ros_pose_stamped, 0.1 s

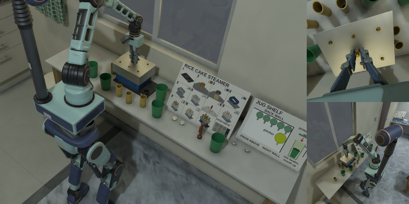R 535 28 175, 0 -1 -100, 6 100 -1, 15. Base. Camera -747 -869 1308, 63 36 -69, 55 -83 6
pose: {position: {x: 0.5355, y: 0.0281, z: 0.1746}, orientation: {x: -0.032, y: -0.999, z: 0.004, w: 0.002}}
gripper: {position: 0.0149}
base: {forward: 0.0000, left: 0.0000, turn_left: 0.000}

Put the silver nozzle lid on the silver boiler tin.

pose: {position: {x: 0.5352, y: 0.0282, z: 0.1749}, orientation: {x: -0.032, y: -0.999, z: 0.004, w: 0.002}}
gripper: {position: 0.0301}
